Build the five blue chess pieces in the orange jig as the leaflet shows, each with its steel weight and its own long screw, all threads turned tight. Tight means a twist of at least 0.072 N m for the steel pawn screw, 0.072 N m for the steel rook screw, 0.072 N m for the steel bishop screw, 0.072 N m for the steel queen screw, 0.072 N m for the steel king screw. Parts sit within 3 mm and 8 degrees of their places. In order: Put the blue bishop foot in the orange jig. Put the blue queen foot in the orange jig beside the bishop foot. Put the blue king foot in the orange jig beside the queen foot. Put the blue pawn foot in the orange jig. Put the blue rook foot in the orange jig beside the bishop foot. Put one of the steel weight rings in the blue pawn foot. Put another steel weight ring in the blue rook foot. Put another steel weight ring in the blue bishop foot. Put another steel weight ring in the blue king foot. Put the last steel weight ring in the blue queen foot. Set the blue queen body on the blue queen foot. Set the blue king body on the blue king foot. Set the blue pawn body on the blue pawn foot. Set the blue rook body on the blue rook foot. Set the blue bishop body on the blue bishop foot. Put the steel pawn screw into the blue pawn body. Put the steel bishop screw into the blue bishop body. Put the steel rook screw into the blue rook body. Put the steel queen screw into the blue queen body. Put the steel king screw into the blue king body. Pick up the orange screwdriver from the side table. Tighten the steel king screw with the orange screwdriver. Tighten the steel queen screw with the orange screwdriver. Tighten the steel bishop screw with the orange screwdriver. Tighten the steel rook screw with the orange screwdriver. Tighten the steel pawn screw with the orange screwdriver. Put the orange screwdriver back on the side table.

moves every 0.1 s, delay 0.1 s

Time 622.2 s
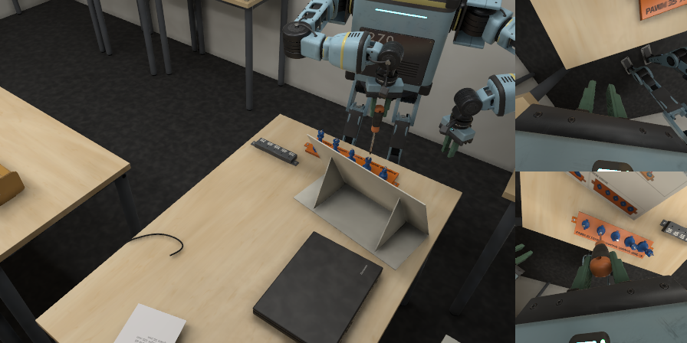C543 R599722559500600499400500505031e533673596 L669758552500600500459500591021e741677559

hold
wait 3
R500504501e500498500
R500509501501501500500
R500511501
R500511500
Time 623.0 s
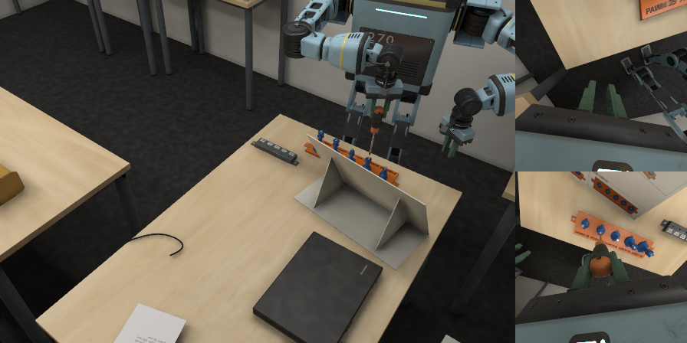C543 R599724559500600500400500505031e533673596 L669758552500600500459500591021e741677559

R500509500
R501507500
R500504500
hold
hold
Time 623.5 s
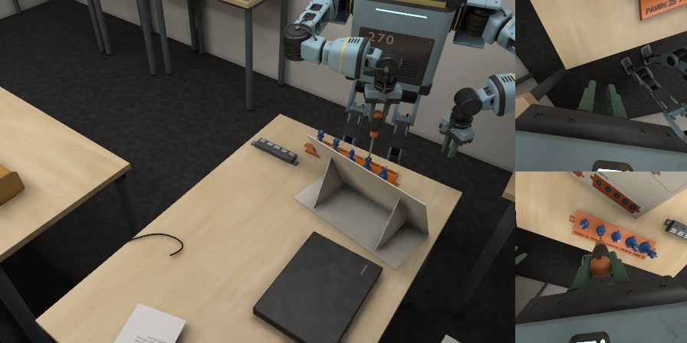C543 R599727559500600500400500506031e533675596 L669758552500600500459500591021e741677559

hold
R501503500500522500500
R502503501500545500500
R502503500501553500500
R502503499501553500500e503504499
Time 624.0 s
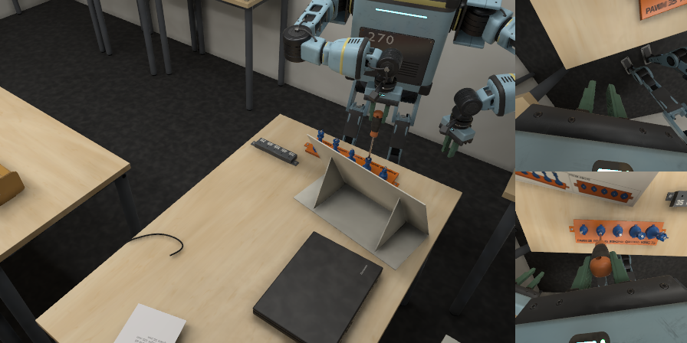C543 R599727559500600500412500547031e533676596 L669758552500600500459500591021e741677559

R502503498501553500500
R501503498501553500500
R501503498501554500500
R500503498501554500500e503504499
R500503498501554500500
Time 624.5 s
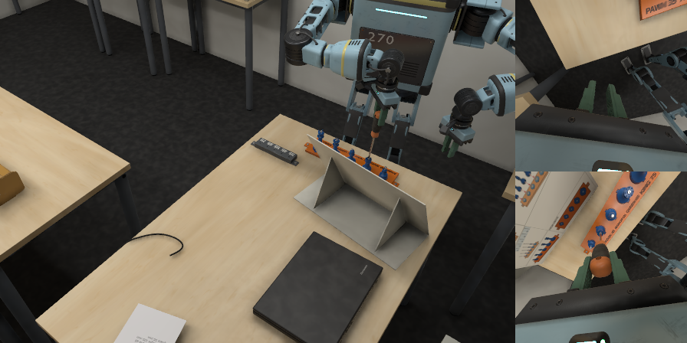C543 R600728558500600500493500600031e535679596 L669758552500600500459500591021e741677559

R499503498501553500500
R499503498501553500500
R498503498501553500500
R498503499501553500500e501505501
R497503499501554500500
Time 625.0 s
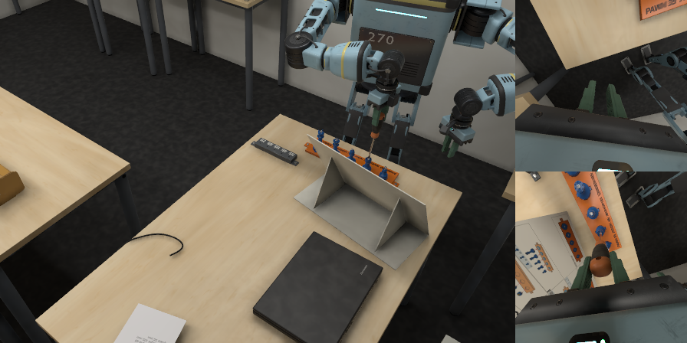C543 R600728557500600499580500559031e535682596 L669758552500600500459500591021e741677559

R497503499502554500500
R497503500502553499500
R497503501501553500500e499507502
R497503501501554500500
R497503502501554499500
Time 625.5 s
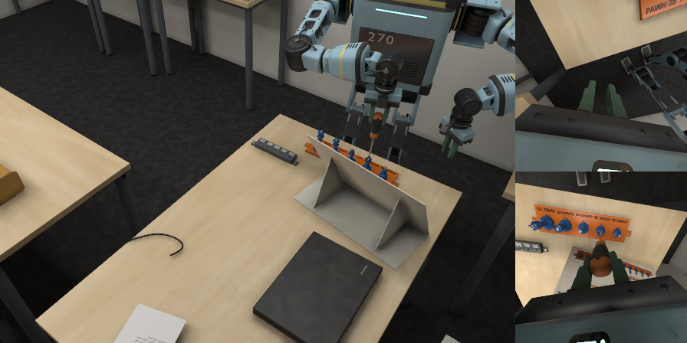C543 R599728556499600500593500463031e536685597 L669758552500600500459500591021e741677559

R497502502501553499500
R498502502501553499500e501509503
R499502502501549500500
R500498502501527500500e499496499
R500495501500500500500e494481496
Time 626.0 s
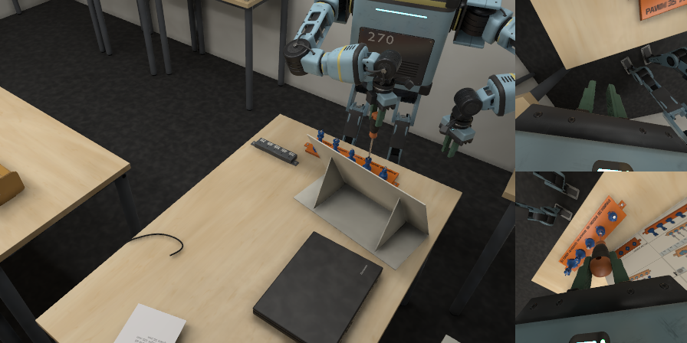C543 R598728557500600500526500404031e536690598 L669758552500600500459500591021e741677559

R501495499500472500500e493472495
R502497498500452500500e497478496
R502499498500445500500
R502500499500444500500
R502500499500444500500
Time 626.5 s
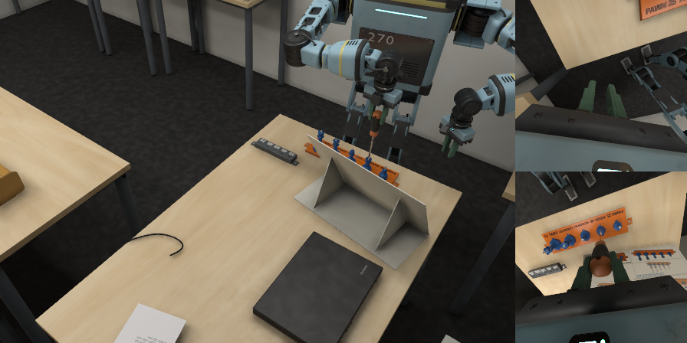C543 R598726557500600501583500444031e534680596 L669758552500600500459500591021e741678559

R503500499499444500500
R503500500499444500500e501492498
R503500501500444500500
R502500502500444500500
R502500502500443500500
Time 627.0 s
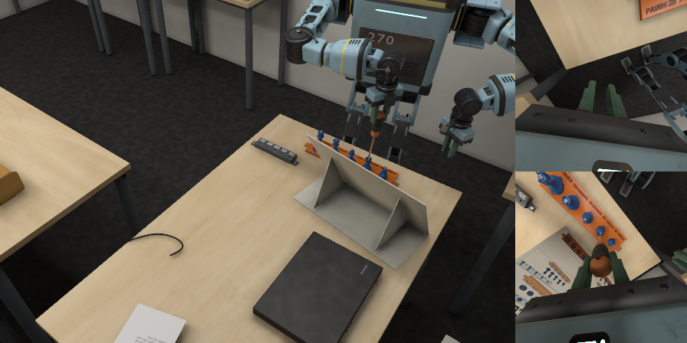C543 R600726557500600501589500546031e535677595 L669758552500600500459500591021e741678559

R501500502499443500500
R501500503499443500500e499493500
R500500503500444501500
R500499503500444500500
R500500503500443500500
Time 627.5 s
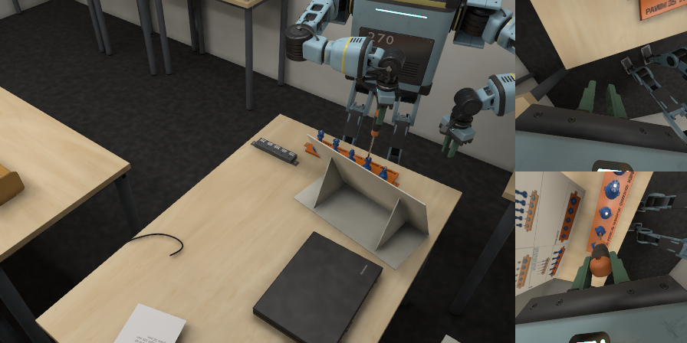C543 R600726558499600501501499600031e535675595 L669758552500600500459500591021e741677559

R499500502499443500500
R498500502499443500500
R497500502500443500500e497494501
R498500501500444500500
R498500501499444500500
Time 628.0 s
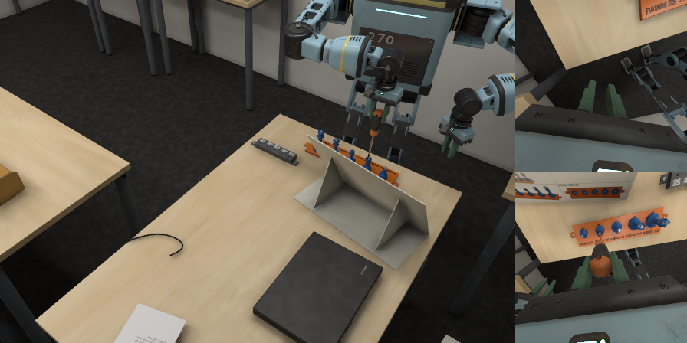C543 R599726559500600501412499547031e533673596 L669758552500600500459500591021e741677559

R497500501499444500500
R497500500500447500500
R498500499500466500500
R499501499500486500500
R500504500500496500500
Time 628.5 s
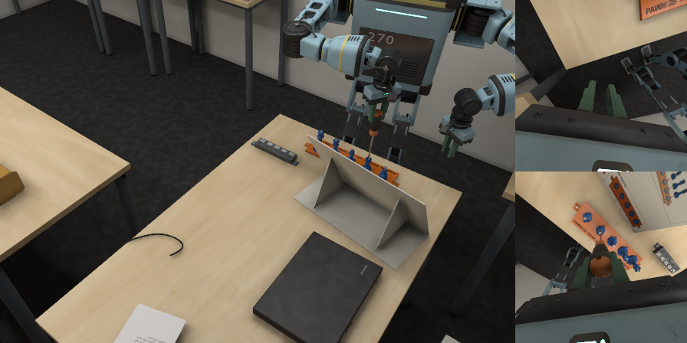C543 R598726559500600500406500466031e532673596 L669758552500600500459500591021e741677559

R500507500
R500505500
hold
hold
R501503501500523500500e501499499
R502503501500547500500
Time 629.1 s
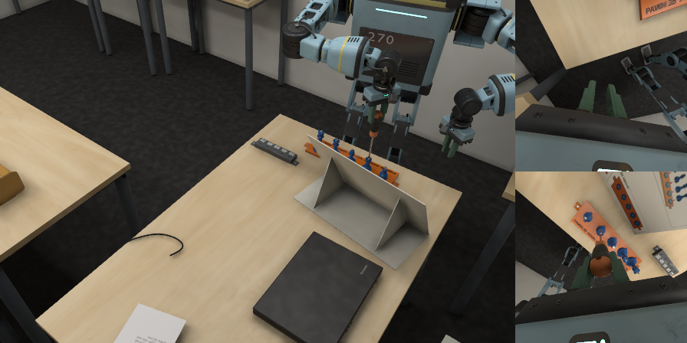C543 R598728559500600500407500464031e532673596 L669758552500600500459500591021e741677559

R502503500501556500500
R502503499501558500500
R503503499501559500500e504503499
R502503499501559501500
R501503498501559501500
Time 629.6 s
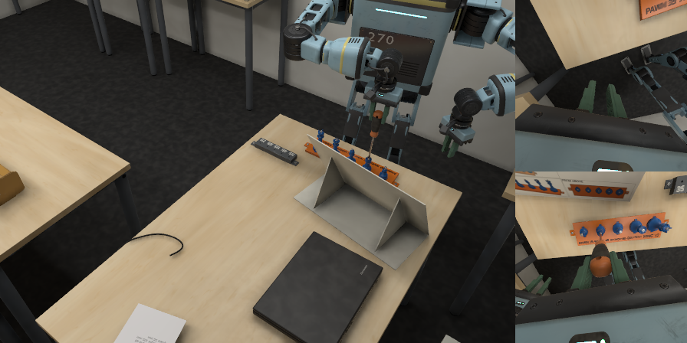C543 R600728559500600500420500559031e533675596 L669758552500600500459500591021e741677559

R501503498501559500500
R500503498501559500500e502504499
R500503498501559501500
R499503497501559501500
R499503498501558500500
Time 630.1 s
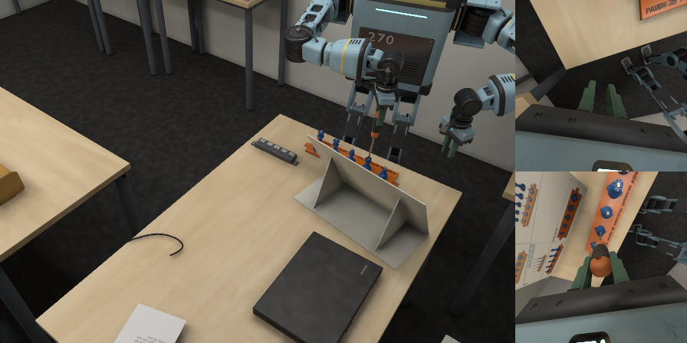C543 R600728558500600500517500599031e534677595 L669758552500600500459500591021e741677559

R498503498501559500500e501505500
R497503498501559500500
R497503499501559500500
R497503499501559500500
R497503500501559500500e500506502
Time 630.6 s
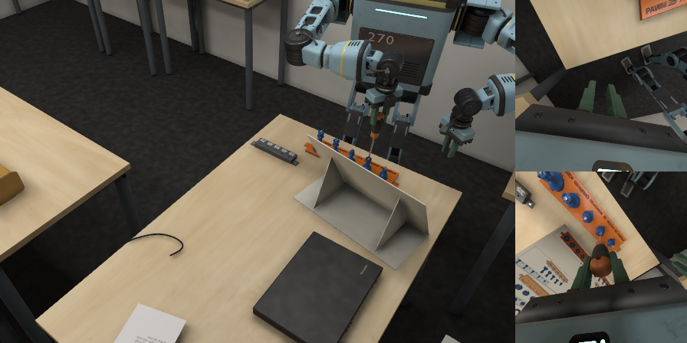C543 R600728557500600499596500529031e535680596 L669758552500600500459500591021e741678559

R496503501501559500500
R497503501501559500500
R497503502501559499500e499508502
R498503502501559499500
R498502502501555500500
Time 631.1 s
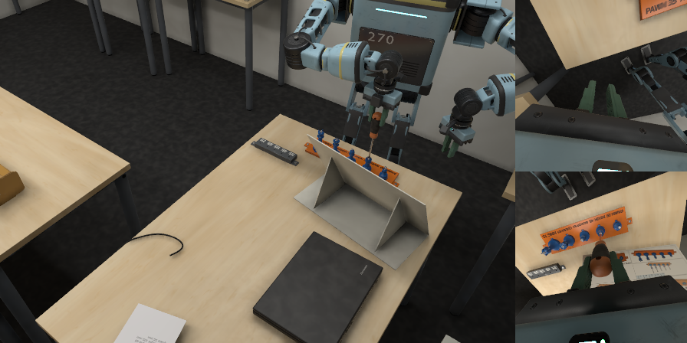C543 R598728557500600500569500427031e534683597 L669758552500600500459500591021e741677559

R499499502501533500500
R500495501500504500500
R501494499500475500500
R502497498500454500500
R502500498500446500500e500490497
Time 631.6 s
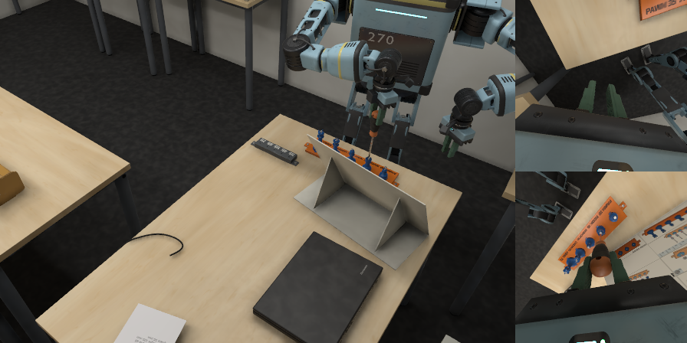C543 R598726557500600500542500409031e534685597 L669758552500600500459500591021e741677559

R502500499499444500500
R502500499499444500500
R503500500500443500500
R503500500500443500500
R503500500500444500500e501492498
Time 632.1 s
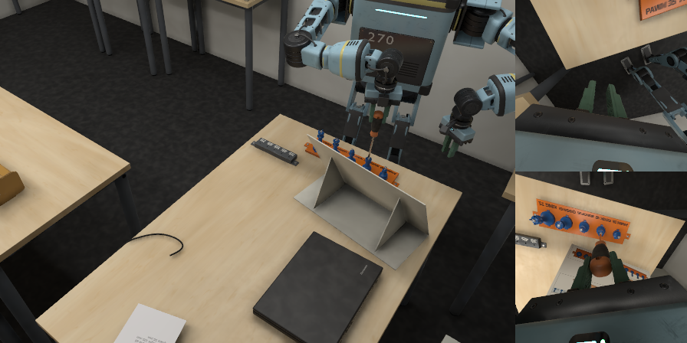C543 R599726557500600500600500492031e535681596 L669758552500600500459500591021e741677559

R502500501499444500500
R502500502499443500500
R501500503500444501500
R501499503500444501500
R501500503499443500500e498493500
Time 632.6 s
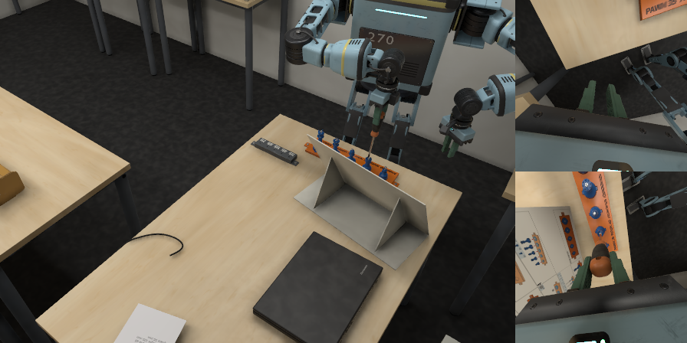C543 R600726558500600501554500584031e535678595 L669758552500600500459500591021e741678559

R500500503499443500500
R499500503500444500500
R499500502500444500500
R498500502500443500500
R498500502500443500500
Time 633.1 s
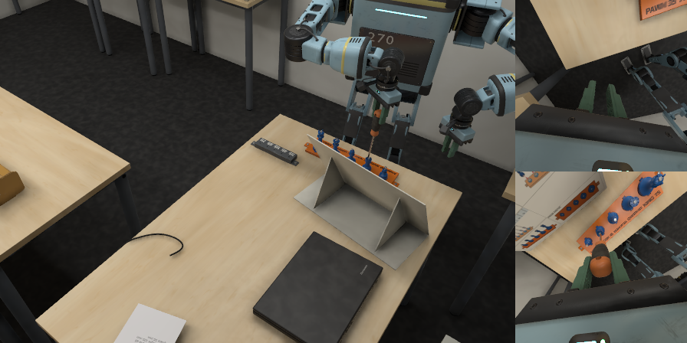C543 R600726559500600500451500587031e534675595 L669758552500600500459500591021e741677559

R498500501499444500500e497494501
R497500501499444500500
R497499500500443500500
R497500500500446500500
R498500499500464500500
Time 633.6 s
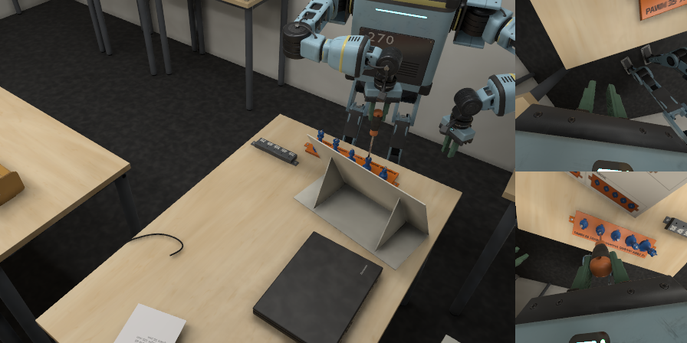C543 R599726560500600500400500497031e532673596 L669758552500600500459500591021e741677559

R499501500500484500500
R500504500
R500507500
R500505500500500500500
hold
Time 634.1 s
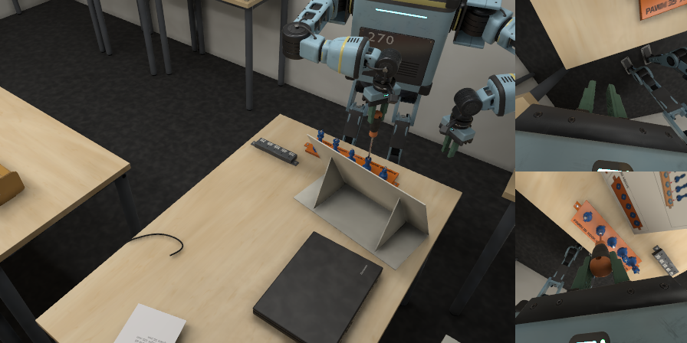C543 R598728559500600500407500464031e532674596 L669758552500600500459500591021e741677559

hold
R501503501500523500500
R502503501500547500500e502502499
R503503500501556500500
R503503500501558500500
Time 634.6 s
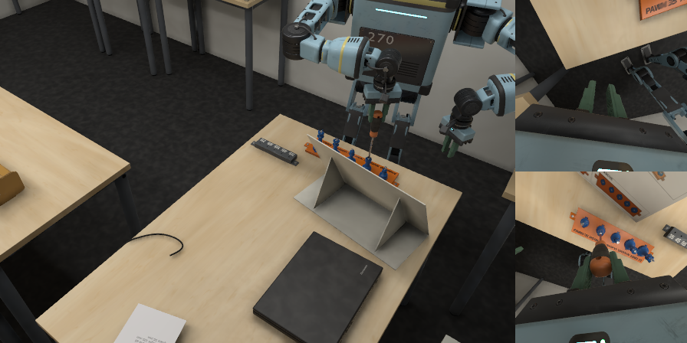C543 R599728560500600500400500508031e532674596 L669758552500600500459500591021e741677559

R502503499501559501500
R502503499501559500500e503504499
R501503498501559500500
R501503498501559500500
R501503498501559500500
